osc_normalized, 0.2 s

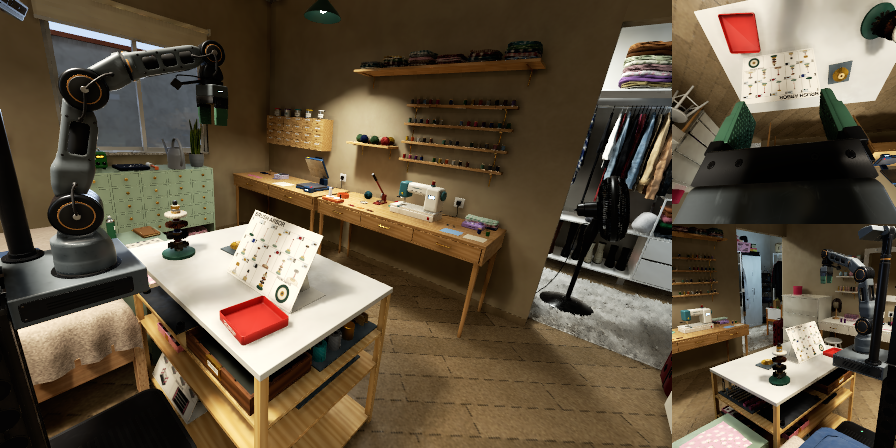R 419 -68 1415, 0 0 -100, -7 100 0, 81. Base. Camera -69 -1037 1428, 72 62 -31, 67 -74 8

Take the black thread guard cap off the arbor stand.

[0.019, 0.233, -0.167, -0.005, 0.002, 0.086, 0.11, 0.000, 0.000, 0.000]
